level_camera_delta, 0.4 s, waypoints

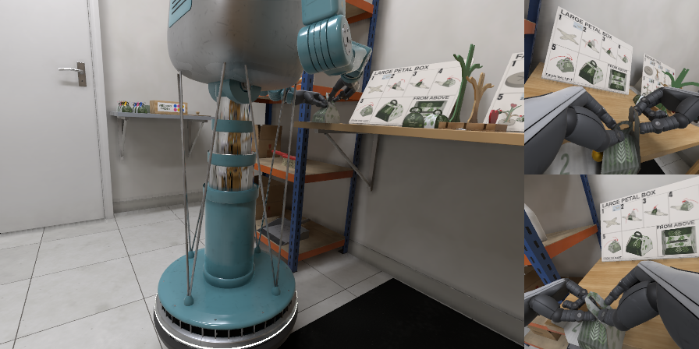R 259 -83 1007, -43 60 68, 84 0 54, 3, tips 15 34 124, 16 60 126, 6 44 75. L 238 -58 1042, 49 41 -77, -86 8 -51, 0, tips 17 -40 124, 17 -53 125, 7 -44 65. Base. Camera 785, 1 21 98, 100 -5 0

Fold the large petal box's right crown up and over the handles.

R495504509517505511499t500500500i500500500m500500499 L500500500t500495499i501504499m500500499
